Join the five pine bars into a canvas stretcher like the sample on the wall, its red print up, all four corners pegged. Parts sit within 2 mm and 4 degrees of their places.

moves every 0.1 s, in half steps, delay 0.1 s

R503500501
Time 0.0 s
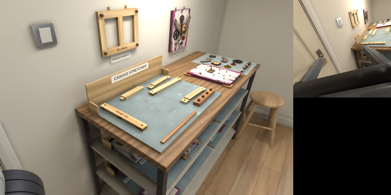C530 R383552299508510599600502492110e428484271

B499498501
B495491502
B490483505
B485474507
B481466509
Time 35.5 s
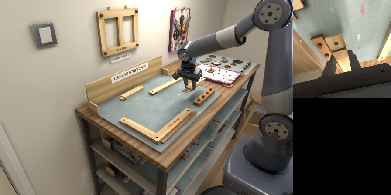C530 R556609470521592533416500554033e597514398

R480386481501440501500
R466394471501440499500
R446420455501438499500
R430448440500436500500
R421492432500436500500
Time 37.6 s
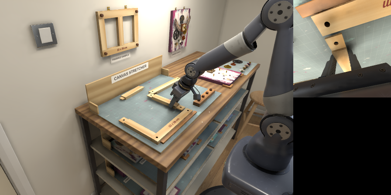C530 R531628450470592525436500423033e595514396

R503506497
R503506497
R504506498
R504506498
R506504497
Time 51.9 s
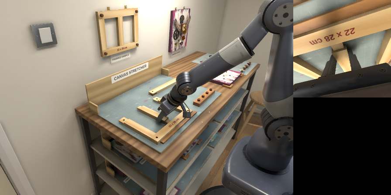C530 R515630423466590529436500423033e589514388

R511500494
R511500494
R511500494
R510500493
R510500493
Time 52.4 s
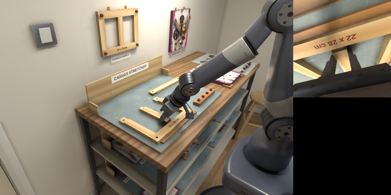C530 R518630421466590529436501423033e591513387

R510500493
R510500495
R508500497
hold
hold
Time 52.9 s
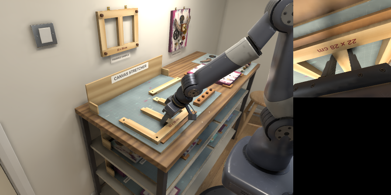C530 R519630420466589529436501423033e593513386

R501498501500500500500
hold
hold
hold
R501500499500500500511
hold
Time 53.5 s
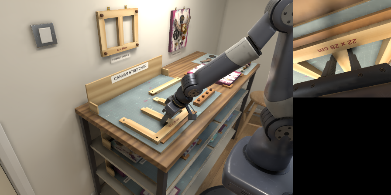C530 R519630420466590529436501423036e593513386

hold
R501498501
R501490501
R503470503499500499500
R507452512499504499500
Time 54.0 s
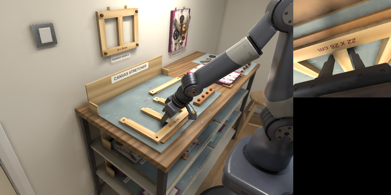C530 R519626420467590529436501423044e595512386

R510448539500516500500
R511456570500532500508
R515478596500548500500
R516494611500560500500
R518500615500564500500
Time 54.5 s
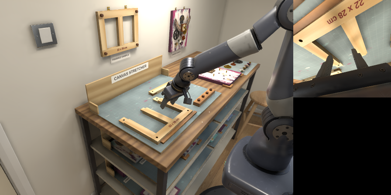C530 R523619442480590539411500454052e596513389

R518500618500566500500
R520500617500564500500
R519500617501564499500
R519500614503564500500
R516502611501562501500
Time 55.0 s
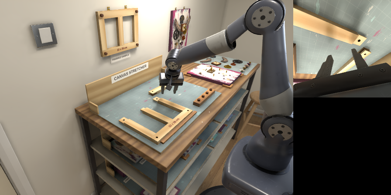C530 R528619470503590543400501506052e584519403

R518500613501562501500
R518500610501560499500
R518500610501560499500
R516502600501554501500
R516502589501542501500
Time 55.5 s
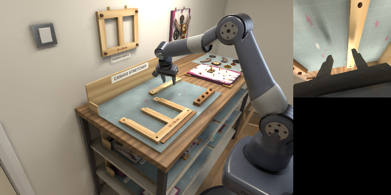C530 R533620502527590534421500562052e573534423

R514506573500528500500
R510512553
R505516535503504500500
R503508514
hold
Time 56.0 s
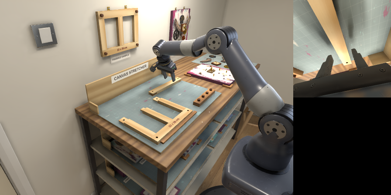C530 R535623513530590531427500569052e570543433

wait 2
R500498500
hold
R501510499
R503524500
R503532500
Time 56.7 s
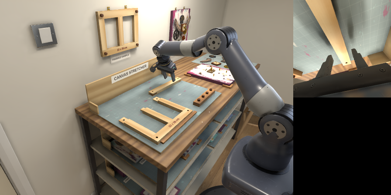C530 R534625513530590532427500568052e569544433

R504528498
R501520499
R501514499500500500472
R501508499
R501502499
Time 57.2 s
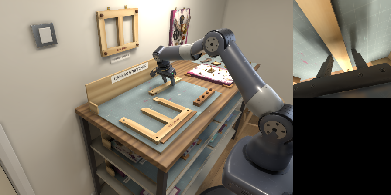C530 R535631513530590532427500569043e569546434

hold
hold
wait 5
R503498497
hold
hold
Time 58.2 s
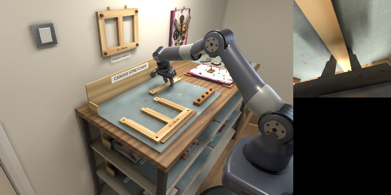C530 R535631512530590532427500568034e569545434

hold
R503474497
R505446494
R504420490
R502410486
R496398475
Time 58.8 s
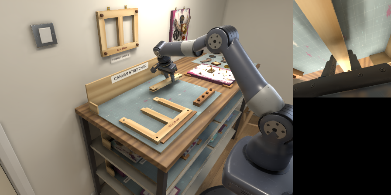C530 R535619511530590532427500568034e572539430

R489394465500494500500
R480402454500474500500
R471414446500452500500
R465430440500434500500
R463448440499426499500
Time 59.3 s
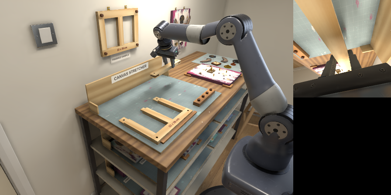C530 R529593500521590539412500548034e578526416

R460462438500422500500
R457470435499422501500
R454478435499424501500
R450484434500422500500
R451490432500422500500
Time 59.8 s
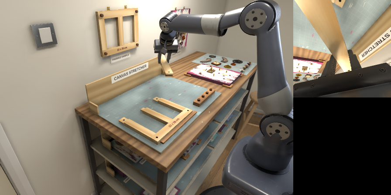C530 R517585483490590543402500478034e588517403

R451494432500422500500
R450496434500422500500
R450498434499422499500
R450500434497420500500
R450498434499422501500
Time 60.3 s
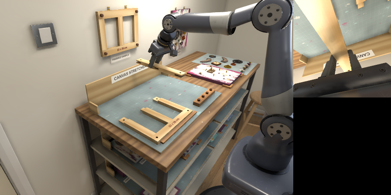C530 R503584465465590525442500418034e590516399

R451498435501424501500
R450500434500420500500
R450504437500422500500
R451512438500424500500
R456530445500422500500
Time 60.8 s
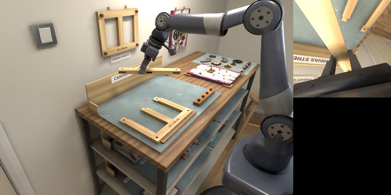C530 R487585446457590492518500402034e582519402

R460552457499420501500
R474574475499422501500
R484586491500430500500
R492598500501452501500
R495604506501474501500
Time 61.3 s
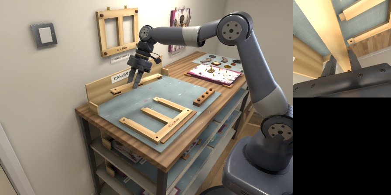C530 R480603440470590468572499430034e566532413

R497596506
R497586506500498500500
R497566503
R499546504
R500526503
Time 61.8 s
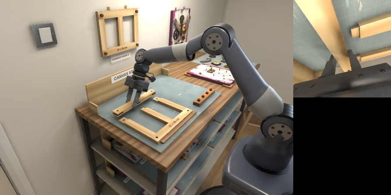C530 R479626441472590466577500436034e560540417

hold
hold
hold
R503500500
R504504498
R506508497
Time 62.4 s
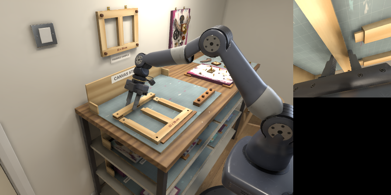C530 R479629441472590466577500436034e560540417

R506508497
R506504497
R508502494
R510498493
R510498493
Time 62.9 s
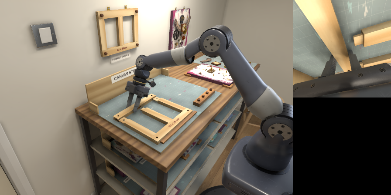C530 R480631440472590466577500436034e560539417

R510498493
R511498494
R511498494
R510498493
R510498493
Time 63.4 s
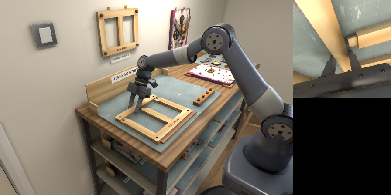C530 R482631438472590466577500436034e562537416

R510498493
R510498493
R510498493
R510498493
R510498493
